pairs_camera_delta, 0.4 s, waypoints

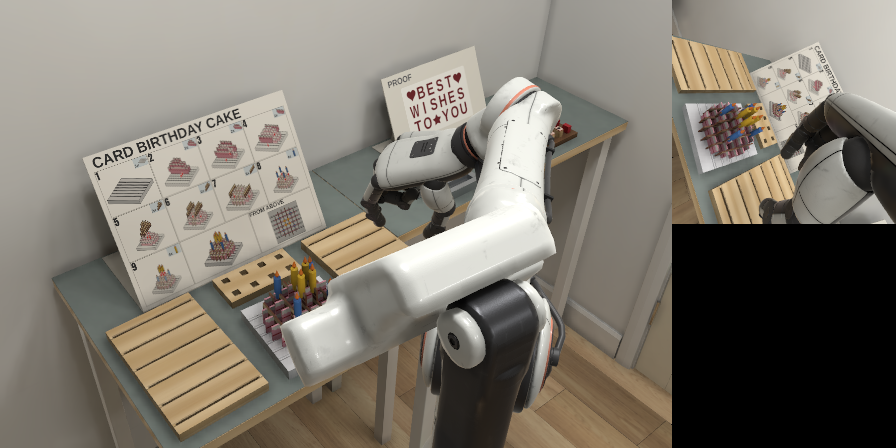R 109 0 1160, 2 59 80, -95 -25 20, 38, tips 21 25 176, 21 107 178, 9 62 106, -14 57 93, -31 55 85. Base. Camera 973, 0 -78 -62

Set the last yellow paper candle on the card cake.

position x=+15 y=+0 z=+1 rotation rx=-0.4 ry=+0.5 rz=-0.5 grip=-1 thumb thumb_x=+0 thumb_y=+0 thumb_z=+0 index index_x=+0 index_y=-1 index_z=+0 middle middle_x=+0 middle_y=+0 middle_z=-1 ring ring_x=+0 ring_y=+1 ring_z=+0 little little_x=+0 little_y=+0 little_z=+0 | base forward=+0 left=+0 turn_left=+0.0
